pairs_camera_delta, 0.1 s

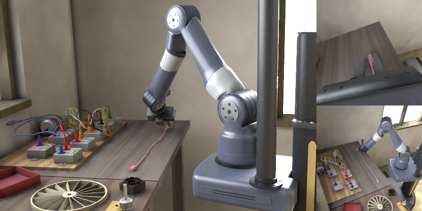R 33 77 1736, 22 44 87, 97 0 -25, 21. Base. Camera 458, -4 -98 -20

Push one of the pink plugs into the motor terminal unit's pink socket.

position x=+2 y=+9 z=+8 rotation rx=+0.1 ry=-0.1 rz=+0.0 | base forward=+0 left=+0 turn_left=+0.0
